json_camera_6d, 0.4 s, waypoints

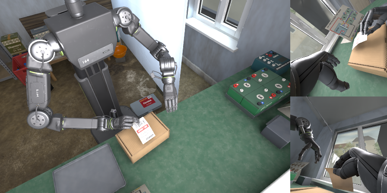R -37 121 835, 99 10 11, 14 -35 -93, 0, tips 13 32 104, 18 39 103, 6 42 105, -8 36 47, -18 35 42. L 117 44 852, 17 74 65, 5 -67 74, 58, tips 13 -4 104, 17 -75 106, 3 -75 105, -10 -75 102, -23 -77 91. Base. Camera 1616, -8 -65 -75
{"right": {"position": [-0.037, 0.121, 0.835], "rotation": [0.060, -0.933, 0.356, 0.135, -0.346, -0.929], "gripper": 0.000, "thumb": [0.013, 0.032, 0.104], "index": [0.018, 0.039, 0.103], "middle": [0.006, 0.042, 0.105], "ring": [-0.008, 0.036, 0.047], "little": [-0.018, 0.035, 0.042]}, "left": {"position": [0.117, 0.044, 0.852], "rotation": [-0.985, 0.091, 0.148, 0.049, -0.669, 0.742], "gripper": 0.058, "thumb": [0.013, -0.004, 0.104], "index": [0.017, -0.075, 0.106], "middle": [0.003, -0.075, 0.105], "ring": [-0.010, -0.075, 0.102], "little": [-0.023, -0.077, 0.091]}, "base": [0.000, 0.000, 0.000]}

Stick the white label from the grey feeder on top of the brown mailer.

{"right": {"position": [-0.037, 0.137, 0.854], "rotation": [0.068, -0.933, 0.352, 0.144, -0.340, -0.929], "gripper": 0.000, "thumb": [0.016, 0.043, 0.100], "index": [0.017, 0.032, 0.100], "middle": [0.005, 0.039, 0.104], "ring": [-0.008, 0.036, 0.047], "little": [-0.018, 0.035, 0.043]}, "left": {"position": [0.087, 0.069, 0.831], "rotation": [-0.949, -0.150, 0.277, 0.283, -0.792, 0.541], "gripper": 0.058, "thumb": [0.013, -0.005, 0.104], "index": [0.017, -0.075, 0.106], "middle": [0.003, -0.075, 0.105], "ring": [-0.010, -0.075, 0.102], "little": [-0.023, -0.077, 0.092]}, "base": [0.000, 0.000, 0.000]}
